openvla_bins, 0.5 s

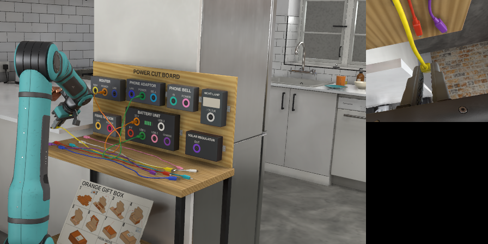R -564 15 2102, -60 60 54, -57 15 -81, 13. Camera 545, 4 -98 -20

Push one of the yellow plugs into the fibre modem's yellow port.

119 111 122 127 140 129 0
